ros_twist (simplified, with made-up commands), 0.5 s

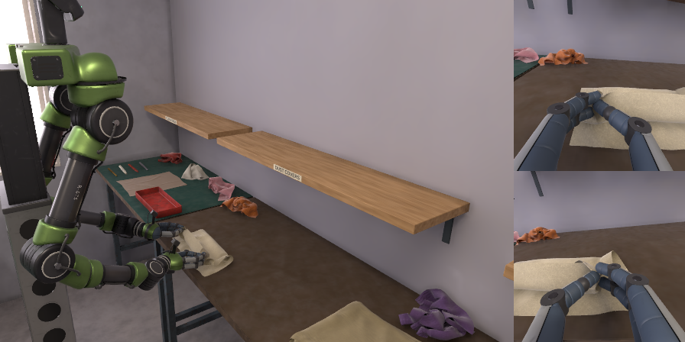R 385 -118 826, 98 3 -20, 3 -100 0, 0, tips 0 -8 145, 12 3 148, -12 5 147. L 405 117 826, 97 -14 -20, -15 -99 0, 0, tips 0 0 144, 12 -6 148, -12 -13 143. Base. Camera -158 -1298 1607, 52 78 -33, 83 -56 0

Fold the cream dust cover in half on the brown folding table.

right_twist: {linear: {x: 0.062, y: -0.002, z: 0.030}, angular: {x: -0.01, y: 0.12, z: 0.00}}
right_gripper: {position: 0.000}
right_thumb: {thumb_x: 0.000, thumb_y: 0.000, thumb_z: 0.000}
right_index: {index_x: 0.000, index_y: 0.000, index_z: 0.000}
right_middle: {middle_x: 0.000, middle_y: 0.000, middle_z: 0.000}
left_twist: {linear: {x: 0.060, y: -0.005, z: 0.028}, angular: {x: 0.01, y: 0.12, z: -0.01}}
left_gripper: {position: 0.000}
left_thumb: {thumb_x: 0.000, thumb_y: 0.000, thumb_z: 0.000}
left_index: {index_x: 0.000, index_y: 0.000, index_z: 0.000}
left_middle: {middle_x: 0.000, middle_y: 0.000, middle_z: 0.000}
cmd_vel: {linear: {x: 0.000, y: 0.000}, angular: {z: 0.000}}
